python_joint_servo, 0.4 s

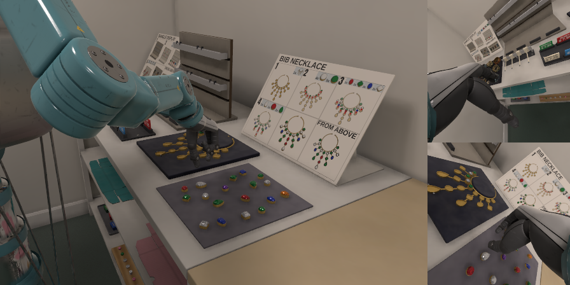R joints -30 51 5 119 22 -49 40, 332 -408 60, 1 0 -100, 99 -17 0, 13, tips 15 27 125, 15 67 125, 7 44 74. L joints 8 40 -1 143 32 -100 32, 372 283 238, 0 0 -100, -100 0 0, 96, tips 15 12 123, 21 -106 124, 4 -106 125. Torso joints 399. Base. Camera -297 -807 418, 80 47 -39, 51 -86 0
right.servo_j([-0.521, 0.887, 0.094, 2.079, 0.385, -0.851, 0.690])
right.gripper.move(0.013)
right.move_thumb(0.015, 0.027, 0.125)
right.move_index(0.015, 0.067, 0.125)
right.move_middle(0.007, 0.044, 0.074)
left.servo_j([0.135, 0.689, -0.021, 2.495, 0.561, -1.753, 0.554])
left.gripper.move(0.096)
left.move_thumb(0.015, 0.012, 0.123)
left.move_index(0.021, -0.106, 0.124)
left.move_middle(0.004, -0.106, 0.125)
torso.move(0.399)
base.move(0.000, 0.000, 0.000)

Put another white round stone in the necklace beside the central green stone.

right.servo_j([-0.851, 0.890, 0.302, 2.043, 0.444, -0.611, 0.632])
right.move_index(0.015, 0.066, 0.125)
right.move_middle(0.007, 0.044, 0.073)
left.servo_j([0.137, 0.689, -0.023, 2.493, 0.559, -1.754, 0.555])
